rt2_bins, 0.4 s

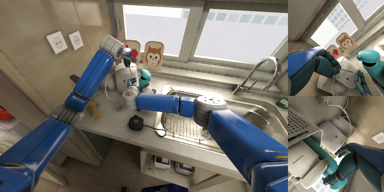R 708 37 1144, 76 -63 -16, 61 78 -15, 85, tips 15 -3 124, 21 97 126, 4 97 125. L 732 109 1253, 27 -1 -96, -95 15 -27, 0, tips 9 -42 123, 20 -49 124, 4 -51 124. Base. Head 0 45. Camera 138 21 1596, 70 -1 -71, 0 -100 1

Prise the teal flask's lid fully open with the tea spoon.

0 89 159 143 128 128 138 92 128 139 128 128 119 128 128 117 128 128 128 127 128 128 128 255 128 127 127 128 128 128 128 128 128 128 128 128 128 128
